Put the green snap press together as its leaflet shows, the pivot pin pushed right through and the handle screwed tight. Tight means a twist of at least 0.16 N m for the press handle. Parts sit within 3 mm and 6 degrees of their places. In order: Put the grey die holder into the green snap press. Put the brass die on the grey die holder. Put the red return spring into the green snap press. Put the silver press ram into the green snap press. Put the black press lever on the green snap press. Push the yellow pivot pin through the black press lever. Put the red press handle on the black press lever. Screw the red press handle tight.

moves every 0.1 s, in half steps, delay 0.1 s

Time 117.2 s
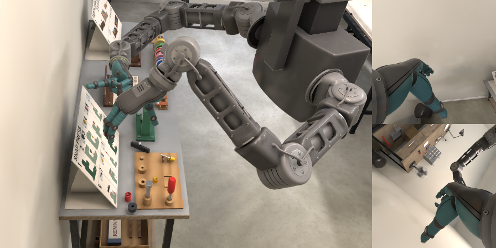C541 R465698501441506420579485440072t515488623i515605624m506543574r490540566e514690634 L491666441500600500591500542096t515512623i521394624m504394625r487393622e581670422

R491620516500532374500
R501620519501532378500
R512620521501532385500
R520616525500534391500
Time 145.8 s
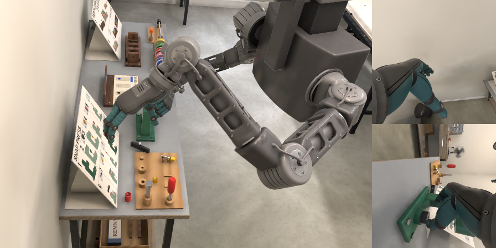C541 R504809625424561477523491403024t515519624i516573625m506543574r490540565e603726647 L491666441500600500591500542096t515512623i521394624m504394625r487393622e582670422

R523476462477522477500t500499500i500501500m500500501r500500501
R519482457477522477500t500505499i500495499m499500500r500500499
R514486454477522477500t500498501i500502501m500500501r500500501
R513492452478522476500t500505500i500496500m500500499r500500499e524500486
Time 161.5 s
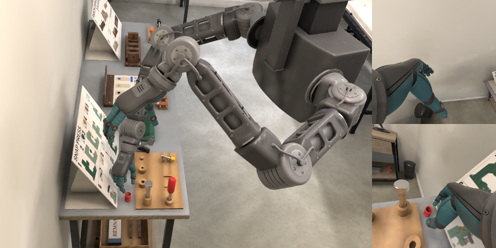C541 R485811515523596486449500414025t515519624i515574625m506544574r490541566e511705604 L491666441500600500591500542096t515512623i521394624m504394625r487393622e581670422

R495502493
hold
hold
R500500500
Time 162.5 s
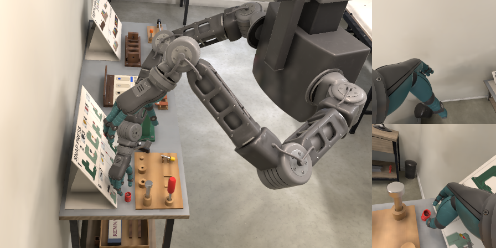C541 R484813513522597487450500413025t515519624i515574625m506544574r490541566e512708603 L491666441500600500591500542096t515512623i521394624m504394625r487393622e582670422

R507524495499498498500
R507524495
R507522495t500507500i500495500
R503516498t500513500i500489500
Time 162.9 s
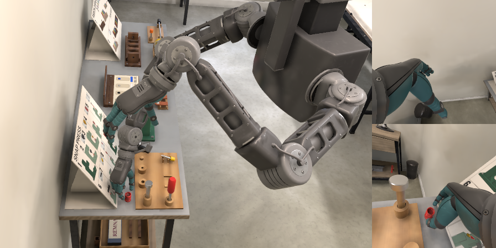C541 R486817512523596487451500413025t515519624i515574625m506544574r490541566e515712602 L491666441500600500591500542096t515512623i521394624m504394625r487393622e582670422

R503512501i500489500
Rt499511500i500488500
Rt500502499i500497499r500500499
Rt500507497i501493497m500500498r500500497
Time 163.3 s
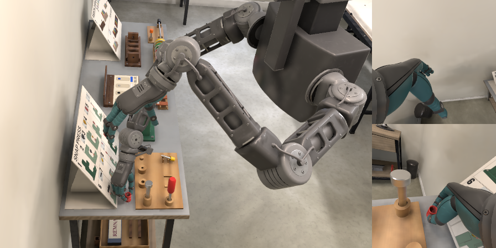C541 R486819512523596487451500413011t515529625i515565626m506544574r490541566e516715601 L491666441500600500591500542096t515512623i521394624m504394625r487393622e582670422

Rt501512496i502489496m500500497
Rr500500497
Rt501512497i502489497m500500497r500500497
Rm500500497
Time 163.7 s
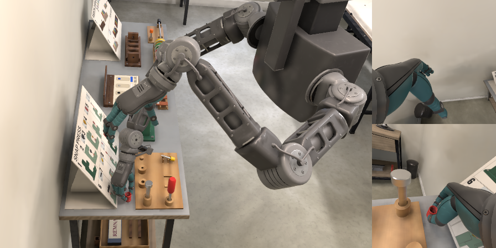C541 R486819512523596487451500413010t515529624i515564625m506544571r490541563e516715601 L491666441500600500591500542096t515512623i521394624m504394625r487393622e582670422

Rm500500497r500500497
Rm500500497r500500497
hold
Rm500500497r500501497
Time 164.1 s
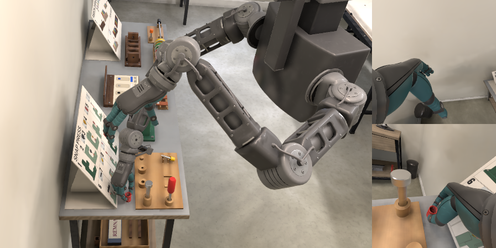C541 R486819512523596487451500413010t515529624i516564625m507544568r490541559e516715601 L491666441500600500591500542096t515512623i521394624m504394625r487393622e582670422

R499492498
R499482498m500500497r500501498
R498468501
R503458505m500501498r500501499
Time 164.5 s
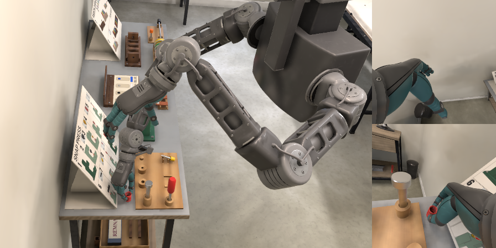C541 R486817511523596487451500413010t515529624i516564625m507544564r490542557e514711602 L491666440500600500591500542096t515512623i521394624m504394625r487393622e582670422

R510458515e463434513
R517466525500502500500e464430511
R524470532e483456531
R537468540499504498500e513498579
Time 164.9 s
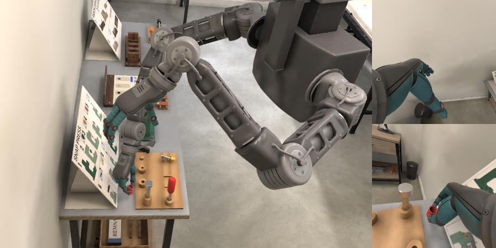C541 R488809515522597487451499413010t515529624i516564625m507545563r490543556e508699606 L491666440500600500591500542096t515512623i521394624m504394625r487393622e581670422

R548462559501506497500e536518616
R552456576500506500500e546510626
R551448581500506500500
R554450582500506500500
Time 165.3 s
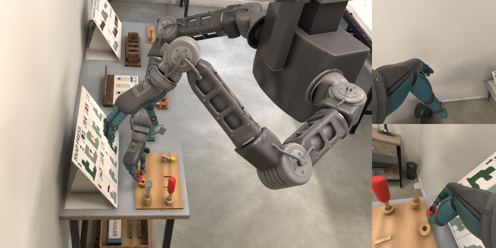C541 R498800528522597486447499415010t515530624i516564625m507545563r490543556e517701631 L491666441500600500591500542096t515512623i521394624m504394625r487393622e581670422

R555452583500506500500
R552456586500506500500
R547456589500508500500t502512497
R542460592499508498500
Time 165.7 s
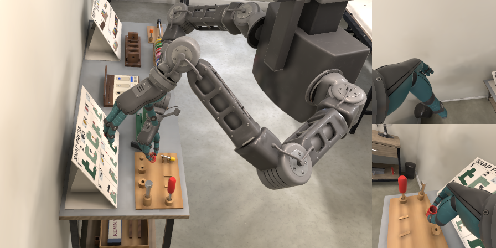C541 R509790546521597485443499418010t515530624i516564625m507545563r490543556e528693651 L491666441500600500591500542096t515512623i521394624m504394625r487393622e581670422

R537462596501506497500
R531466598502506499500
R528468600500506500500
R523470603500508500500
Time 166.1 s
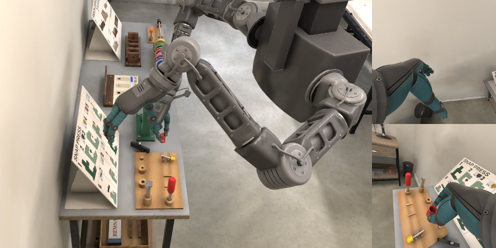C541 R516782566520597484438499421010t516530624i516564625m507545563r490543556e540678665 L491666441500600500591500542096t515512623i521394624m504394625r487393622e581670422

R520472606500508500500
R520472606500506500500
R520472606499506498500
R518472607501508497500
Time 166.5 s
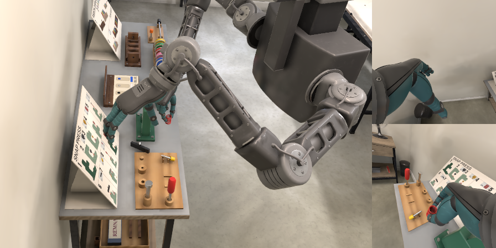C541 R520776589519597482434499425010t516530624i516564625m507545563r490543556e552660671 L491666441500600500591500542096t515512623i521394624m504394625r487393622e581670422

R518472607502508499500
R518472607500506500500e537422497
R518474607500506500500e528428491
R514474605500508500500e523436487
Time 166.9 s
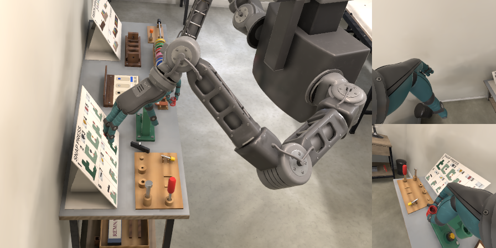C541 R524770611518597481430499428010t516530624i516564625m507545563r490543556e560644671 L491666441500600500591500542096t515512623i521394624m504394625r487393622e582670422

R511476597500508500500e521450488
R502480587500506500500
R485488566500506500500
R467498544500508500500
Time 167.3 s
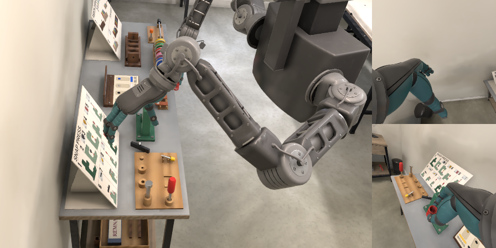C541 R525765631517597480427499432010t516530624i516564625m507545563r490543556e563636669 L491666441500600500591500542096t515512623i521394624m504394625r487393622e581670422

R450508520502508499500
R434516497502506499500
R419524478500506500500
R415528469500508500500
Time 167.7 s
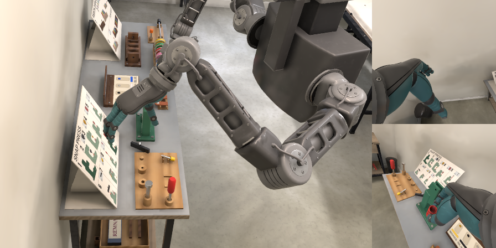C541 R513767634516597480423500436010t516530624i516564625m507545563r490543556e557641669 L491666441500600500591500542096t515512623i521394624m504394625r487393622e581670422

R424526468
R437520473501504502500
R452516480501504502500
R466510487
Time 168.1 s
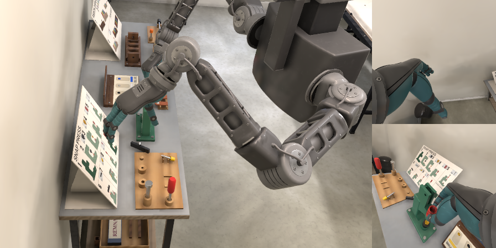C541 R498773628516597479421500439010t516530624i516564625m507545563r490543556e550649669 L491666441500600500591500542096t515512623i521394624m504394625r487393622e581670422

R482506491500502500500
R492502498
hold
R500500500
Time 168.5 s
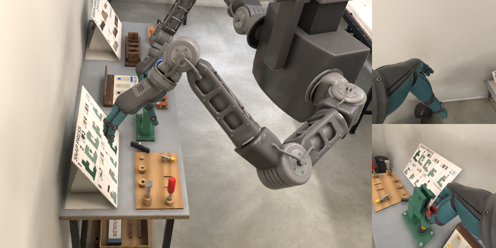C541 R495774626515597479420500440010t516530624i516564625m507545563r490543556e548651668 L491666441500600500591500542096t515512623i521394624m504394625r487393622e581670422

hold
hold
Rt499512497
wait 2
R500502500
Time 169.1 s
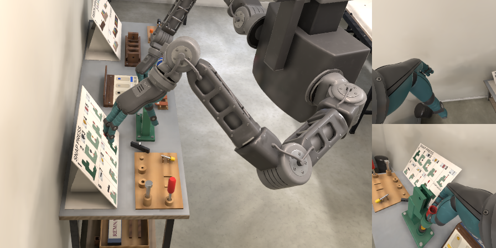C541 R495774626515597479420500440010t516530624i516564625m507545563r490543556e548651668 L491666441500600500591500542096t515512623i521394624m504394625r487393622e581670422

R500504500
R498508501
R498510501
R498510501
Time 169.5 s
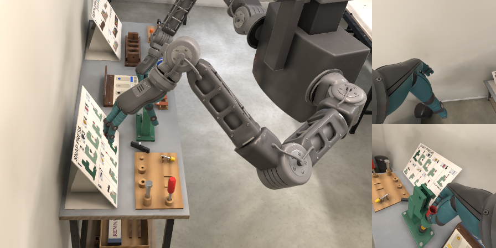C541 R495775626515597479420500440010t515530624i516564625m507545563r490543556e548652669 L491666441500600500591500542096t515512623i521394624m504394625r487393622e581670422

R499510503503500501500
R499510503
R500510500t501512497
R500510500
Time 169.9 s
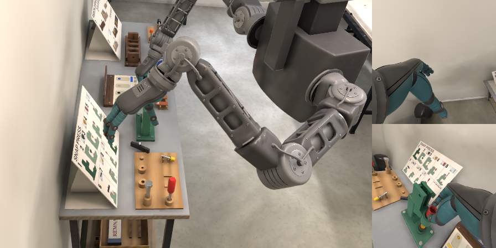C541 R494777627515597480420500440010t515530624i516564625m507545563r490543556e548654669 L491666441500600500591500542096t515512623i521394624m504394625r487393622e581670422

R500510500
R500508500
hold
hold
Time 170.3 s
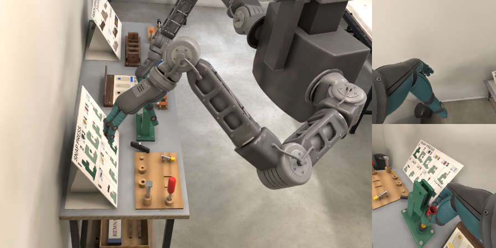C541 R494779626515597480420500440011t516529624i516565625m507545563r490543556e547655669 L491666441500600500591500542096t515512623i521394624m504394625r487393622e581670422

Rt501507498i501493498
Rt500501500i500499500
Rt500498500i500502500
Rt500496500i500504500
Rt500492500i500507500m500499502r500499502
Ri500507500m500499505r500499505
Ri500504500m500498507r500497506
Ri499501500m500499507r500498506
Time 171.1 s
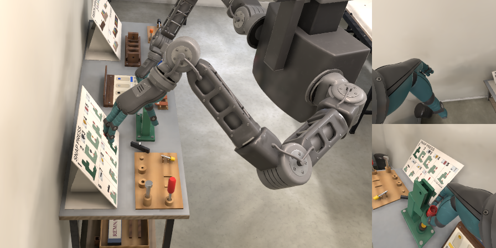C541 R495779626515597480420500440021t515522624i516572625m507544566r490542559e547656669 L491666441500600500591500542096t515512623i521394624m504394625r487393622e581670422

R498496501m500500506r500499505
R497490502r500500504
R494478502
R492462498500496500500m500500501
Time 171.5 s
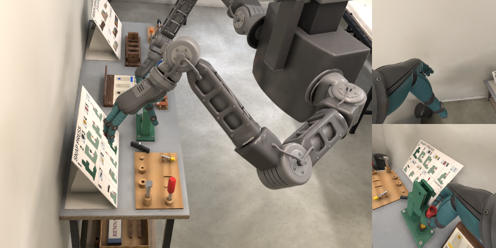C541 R494778627515597480420500440022t515521624i515573625m507543573r490540565e547655669 L491666441500600500591500542096t515512623i521394624m504394625r487393622e581670422

R491458497498494501500
R492474498e508488502
Re516504509
R500500500
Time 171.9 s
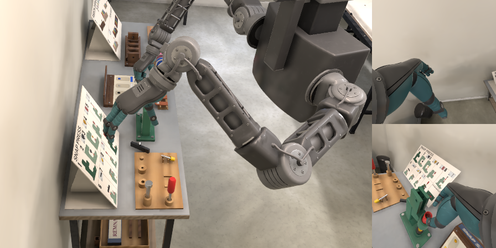C541 R492771626515597480422499438022t515520624i515573625m507543574r490540566e548650668 L491666441500600500591500542096t515512623i521394624m504394625r487393622e581670422

Re513510508
R494490492501496502500t499497500i500504500
R478466469502484506500
R465446449501472509500t500497500i500503500e486486490
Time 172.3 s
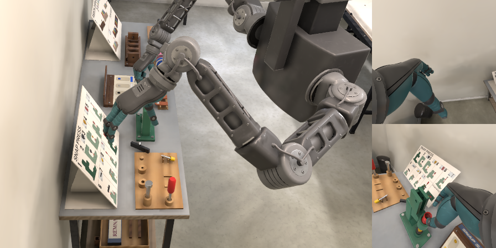C541 R491770625514597481423499436025t515519624i515574625m507543574r490540566e550650669 L491666441500600500591500542096t515512623i521394624m504394625r487393622e582670422

R463444433501464509500
R471458423501462509500
R485478411502462510500
R496494403501464512500
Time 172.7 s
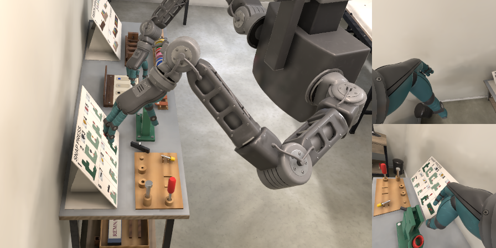C541 R484760611512598485442495419027t515517624i515576625m507543574r490540566e545650667 L491666441500600500591500542096t515512623i521394624m504394625r487393622e581670422

R507506398500464510500
R512512394500462510500e480578499
R514516398500462510500
R515518399501464512500
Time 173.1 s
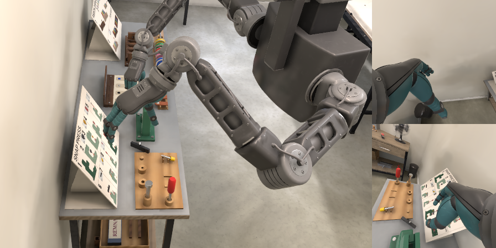C541 R486761589508599488467491406027t515517624i515576625m507543574r490540566e541665666 L491666441500600500591500542096t515512623i521394624m504394625r487393622e581670422

R517524405501466512500
R516526404501464512500
R519528401502462513500
R524530401502464513500
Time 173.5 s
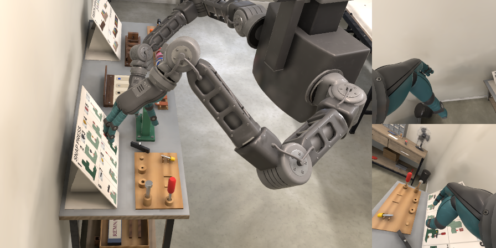C541 R489766569503599490493490401027t515517624i515576625m507543574r490540566e542696661 L491666441500600500591500542096t515512623i521394624m504394625r487393622e581670422

R528534403502464510500
R527536406501462509500
R526536404501462512500
R529536405501464512500
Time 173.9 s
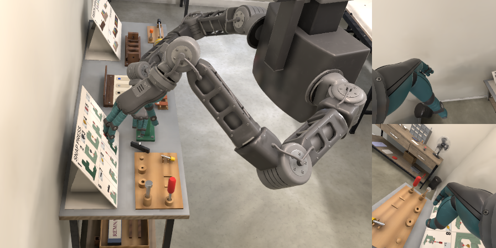C541 R495773548498600491521492403027t515517624i515576625m507543574r490540566e537713646 L491666440500600500591500542096t515512623i521394624m504394625r487393622e581670422

R530536403501464512500
R529536405500464510500
R526534407500464510500
R525532412500466510500
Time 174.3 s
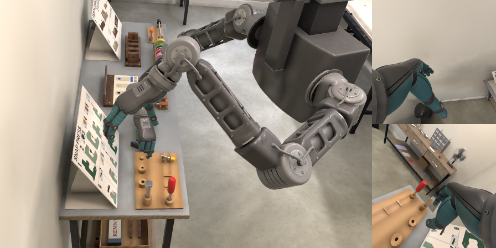C541 R501780528492599490546495411027t515517624i515576625m507543574r490540566e532723628 L491666440500600500591500542096t515512623i521394624m504394625r487393622e581670422

R523528424501470509500
R520524438501476509500
R516518453500482507500
R510512466499486503500
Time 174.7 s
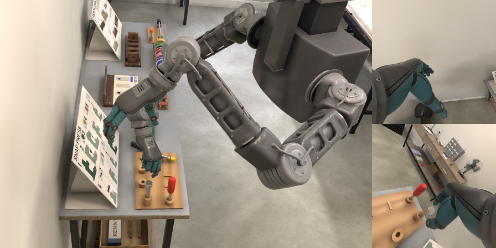C541 R505786513488599489564499423027t515517624i515576625m507543574r490540566e530727614 L491666440500600500591500542096t515512623i521394624m504394625r487393622e581670422

R505508482
hold
R502502499501500502500
hold
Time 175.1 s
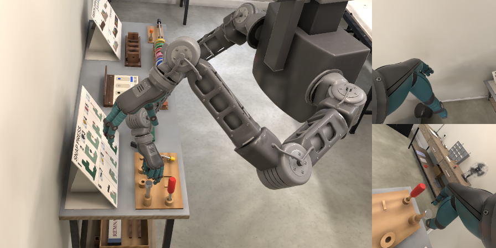C541 R506787509488599488567499426027t515517624i515576625m507543574r490540566e529727611 L491666441500600500591500542096t515512623i521394624m504394625r487393622e581670422

hold
hold
hold
R499506498497500499500
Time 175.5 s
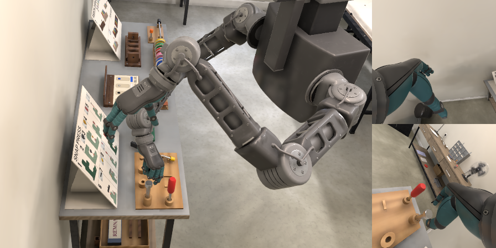C541 R506787509487598488567500426027t515517624i515576625m507543574r490540566e529727611 L491666441500600500591500542096t515512623i521394624m504394625r487393622e581670422

R499514496
R498522494
R498524494500498500500
R497524495
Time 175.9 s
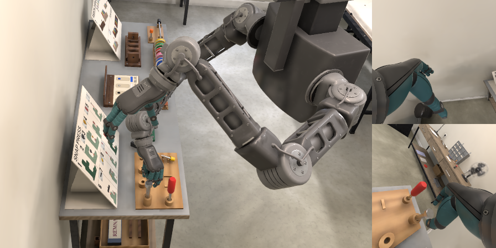C541 R506791508487598487567499426027t515517624i515576625m507543574r490540566e530728610 L491666441500600500591500542096t515512623i521394624m504394625r487393622e581670422

R498520497t500507500i500494500
R498516497t500513500i500488500
R499512498t500513500i501488500
Ri501491500
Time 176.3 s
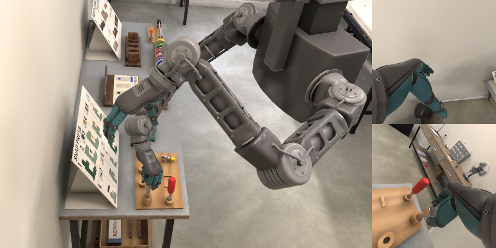C541 R505795507487598487568499427013t515527625i515567626m507543574r490540566e530729607 L491666441500600500591500542096t515512623i521394624m504394625r487393622e581670422

Rt500504499i501495499
Rt501511496i502488496m500500497r500500497
Rt502518494i503482494
Ri502484494m500500497r500500497
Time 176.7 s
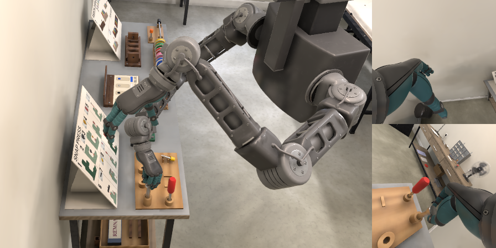C541 R505795507487598487568499427011t515528624i516565625m507543572r490540564e530729607 L491666441500600500591500542096t515512623i521394624m504394625r487393622e581670422

Rt502519495i502483495m500500497r500500497
Rm500500497
Rm500500497r500500497
Rm500500497r500501497
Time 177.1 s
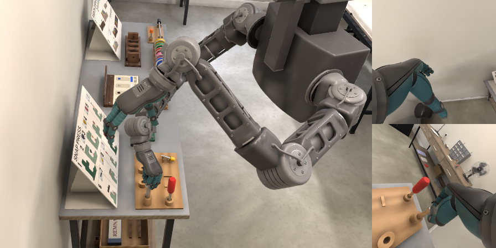C541 R505795507487598487568499427010t515529624i516566625m507544568r490540561e530729607 L491666441500600500591500542096t515512623i521394624m504394625r487393622e581670422

hold
Rt502517494m500500497r500501497
R500494500
R500484500
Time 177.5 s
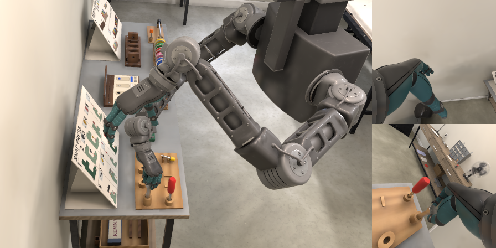C541 R505795507487598487568499427011t516529624i516566625m507544565r490541558e530729607 L491666441500600500591500542096t515512623i521394624m504394625r487393622e581670422

R500466500i502482494m500501498r500501499
R500452500
R498444501
R500444507500498500500
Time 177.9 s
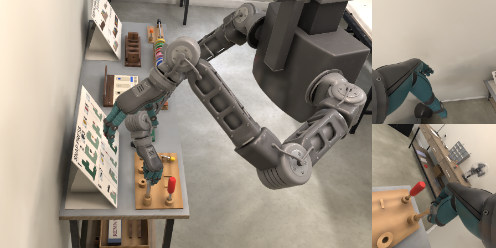C541 R505786507487598487568499426011t516529624i515566625m507545563r490542556e529727610 L491666441500600500591500542096t515512623i521394624m504394625r487393622e581670422

R503450532500492500500
R505456560500484500500
R507464588500476500500
R507468602500472500500
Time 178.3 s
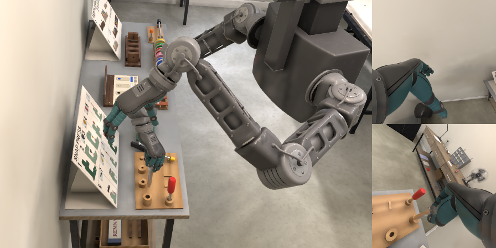C541 R506777519488598486575500434011t516529624i515566625m507545563r490542556e527722620 L491666441500600500591500542096t515512623i521394624m504394625r487393622e581670422

R507470609500470500500
R509470611502470499500
R509470611502470499500
R509470611501470497500
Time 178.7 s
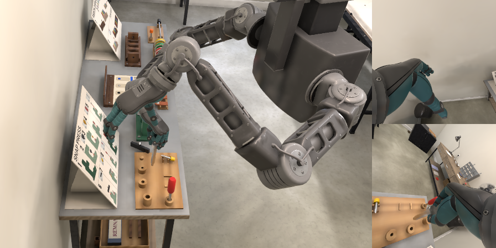C541 R508771542491598484587500451011t516529624i515565625m507545563r490542556e529714637 L491666440500600500591500542096t515512623i521394624m504394625r487393622e581670422

R506466610499468498500
R506466610500468500500
R505464609502470499500
R502464608502470499500
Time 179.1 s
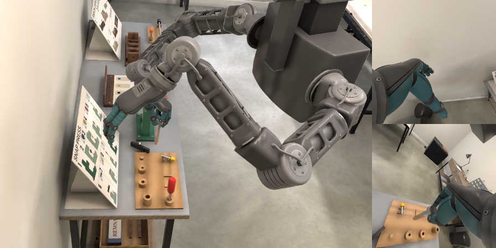C541 R510764565495598482596500472011t516529624i515565625m507545563r490542556e533701651 L491666441500600500591500542096t515512623i521394624m504394625r487393622e581670422

R499462608500470500500
R499460608500470500500
R499458608502470499500
R498458606502470499500t500517495i503482494r500501500
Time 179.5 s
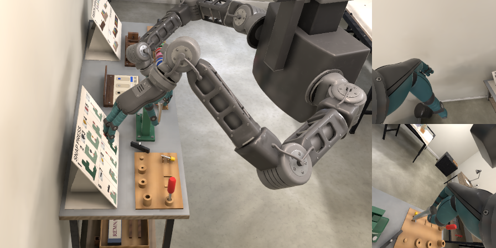C541 R510756587498598481600500493011t516529624i515565625m507545563r490542556e537684662 L491666441500600500591500542096t515512623i521394624m504394625r487393622e581670422

R498458606502470499500
R498458606502470499500
R496460603500470500500
R492462598500470500500
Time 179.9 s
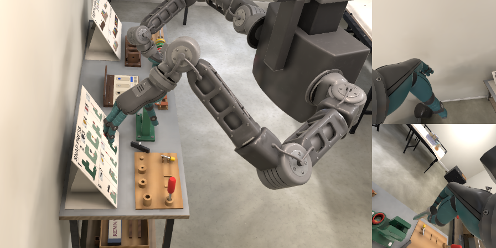C541 R509747609502598481599501515011t515529624i515565625m507545563r490543556e542665667 L491666441500600500591500542096t515512623i521394624m504394625r487393622e581670422

R482470583500474500500
R470482565501476502500
R455496541503478501500
R447504522502480499500
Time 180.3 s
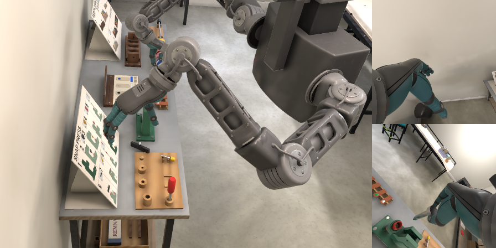C541 R503743624505598482594501533011t515529624i515565625m507545563r490543556e544660667 L491666441500600500591500542096t515512623i521394624m504394625r487393622e581670422

R452508511500486500500
R461508507501490502500
R476504504
R488502501
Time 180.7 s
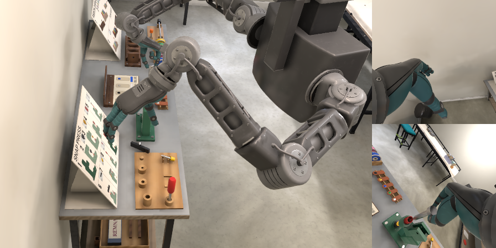C541 R495745626507598483591500541011t515529624i515565625m507545563r490543556e541670666 L491666440500600500591500542096t515512623i521394624m504394625r487393622e581670422

R496500501501498502500
hold
hold
hold
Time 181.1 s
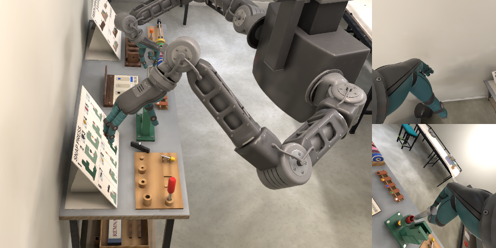C541 R495745626507598483591501541011t515529624i515565625m507545563r490543556e540670666 L491666440500600500591500542096t515512623i521394624m504394625r487393622e581670422

hold
R499504498502500499500
R496510498505500497500
R495516496505500497500
